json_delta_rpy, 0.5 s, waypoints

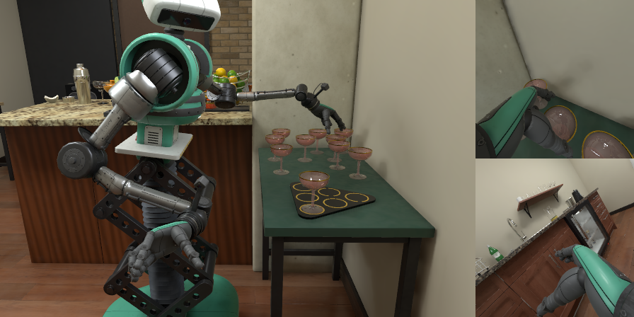R 119 -544 77, 31 -93 -20, -92 -34 17, 96, tips 15 -12 123, 21 106 124, 4 106 125, -13 107 122, -28 104 102. L 651 396 138, 37 -35 -86, -68 -74 0, 96, tips 15 12 123, 24 -106 124, 6 -107 125, -10 -40 66, -21 -39 59. Base. Camera 271 -1140 465, -3 96 -28, 100 3 -1

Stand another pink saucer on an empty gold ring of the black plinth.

{"right": {"position": {"x": -0.1, "y": -0.2, "z": 0.0}}, "left": {"position": {"x": 0.9, "y": -0.6, "z": -30.8}, "rotation": {"roll": 0.7, "pitch": 0.0, "yaw": 0.0}, "grip": 0.88, "thumb": {"thumb_x": 0.0, "thumb_y": -13.0, "thumb_z": 1.0}, "index": {"index_x": 0.0, "index_y": 11.0, "index_z": 1.0}, "middle": {"middle_x": 0.0, "middle_y": 9.0, "middle_z": 0.0}, "ring": {"ring_x": -0.1, "ring_y": 0.1, "ring_z": -0.5}, "little": {"little_x": 0.4, "little_y": 0.0, "little_z": 0.2}}, "base": {"forward": 0.1, "left": -0.1, "turn_left": 0.0}}
